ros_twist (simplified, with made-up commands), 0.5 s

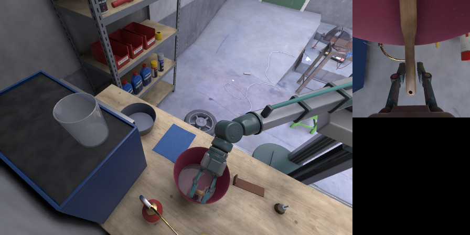R 537 837 1061, -4 86 -52, -100 -8 -5, 29. Base. Camera 561 993 1628, 28 -54 -80, -85 -52 5

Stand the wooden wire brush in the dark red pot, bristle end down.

twist: {linear: {x: 0.001, y: -0.013, z: 0.008}, angular: {x: 0.00, y: 0.00, z: 0.00}}
gripper: {position: 0.048}
cmd_vel: {linear: {x: 0.000, y: 0.000}, angular: {z: 0.000}}
